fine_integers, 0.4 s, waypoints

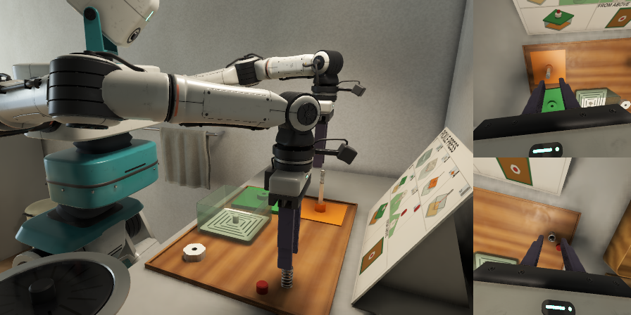R 578 -128 75, 0 0 -100, 0 -100 0, 45. L 583 218 161, -1 -1 -100, 0 -100 1, 36. Base. Camera 672 -618 390, -36 90 -26, 93 37 0
57782,-12784,7525,31414,6,-48,4464,58305,21778,16139,31340,36,-215,3641,0,0,0

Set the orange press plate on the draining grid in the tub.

57775,-12797,7562,31417,6,-5,4464,59462,22737,15750,31485,13,106,3641,-40,8,-1
